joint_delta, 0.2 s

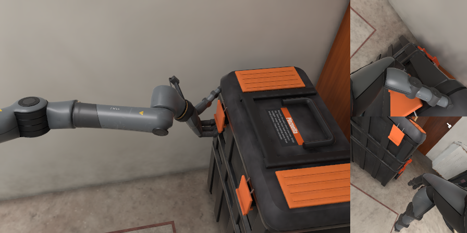R joints 46 47 -37 118 39 -94 57, 592 -132 502, 0 0 -100, 100 0 0, 96, tips 17 -13 122, 29 106 124, 6 107 125, -18 107 121. L joints 65 45 -53 52 58 -43 -160, 877 353 500, 100 -5 -8, 8 -2 100, 49, tips 72 25 103, 23 -40 111, 6 -41 110, -12 -42 109. Torso joints 114. Camera 587 -332 1268, 14 68 -72, 98 -19 1

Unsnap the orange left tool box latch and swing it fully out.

R500500500500500500500500 L537494488479538398469497t499500501i500507494m500500500r500501499
